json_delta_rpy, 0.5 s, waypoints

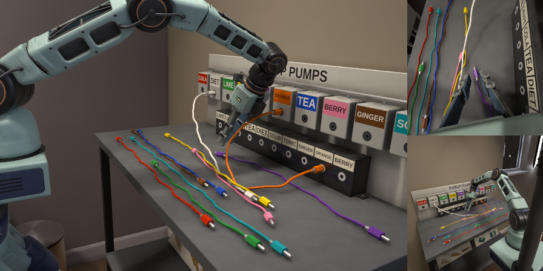R 613 -3 929, -15 46 -87, 96 29 -1, 27. Base. Camera 47 -869 1221, 47 84 -27, 88 -48 2

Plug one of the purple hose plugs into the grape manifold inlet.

{"arm": {"position": {"x": -3.1, "y": 12.0, "z": -45.6}, "rotation": {"roll": -1.1, "pitch": 0.6, "yaw": 0.0}}, "base": {"forward": 0.1, "left": 0.0, "turn_left": 0.0}}
